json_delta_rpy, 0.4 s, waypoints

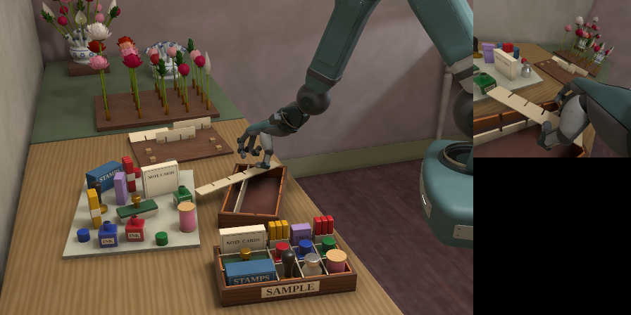R 540 -98 68, 26 26 -93, 76 -65 3, 29, tips 16 17 107, 16 78 107, 6 43 74. Base. Camera 270 1002 637, 24 -87 -44, -97 -25 -2

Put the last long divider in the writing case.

{"arm": {"position": {"x": 0.0, "y": 0.0, "z": 1.9}, "rotation": {"roll": 0.0, "pitch": 0.1, "yaw": 0.0}, "thumb": {"thumb_x": 0.1, "thumb_y": 0.2, "thumb_z": 0.0}, "index": {"index_x": 0.0, "index_y": 0.0, "index_z": 1.0}, "middle": {"middle_x": 0.0, "middle_y": 0.0, "middle_z": 0.1}}}
